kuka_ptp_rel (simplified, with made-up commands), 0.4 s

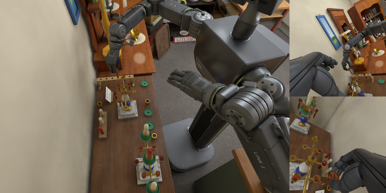R joints 87 72 -93 108 99 -49 -19, 496 -265 318, -1 0 -100, 64 77 0, 14, tips 13 25 105, 20 51 105, 5 52 105, -8 36 47, -18 35 43. L joints 56 69 -16 138 120 -63 12, 317 122 562, -2 -48 -88, -45 79 -42, 81, tips 13 10 103, 18 -89 104, 3 -90 105, -11 -90 102, -24 -88 86. Torso joints 834. Base. Camera 534 386 951, -17 -55 -81, -95 30 0

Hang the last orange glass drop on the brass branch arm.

R: PTP_REL {A1 1.96, A2 -8.75, A3 0.14, A4 5.30, A5 -3.64, A6 -1.21, A7 8.35}
R: GRIP(0.0)
L: PTP_REL {A1 -0.05, A2 0.03, A3 0.03, A4 0.04, A5 0.01, A6 0.03, A7 -0.01}
